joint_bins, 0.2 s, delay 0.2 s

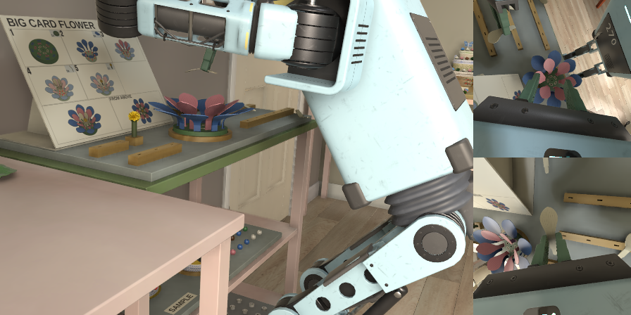R joints 124 45 -77 108 95 -85 45, 522 -157 969, 16 27 -95, 33 -92 -21, 16. L joints 126 24 -65 85 -55 101 -48, 467 48 1083, -37 -43 -82, -84 53 10, 47. Torso joints 344. Base. Camera -244 1119 1085, 44 -86 -25, -88 -47 5

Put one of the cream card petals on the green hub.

133 133 132 149 134 136 120 30 120 121 131 128 129 118 119 110 126 128 128 128
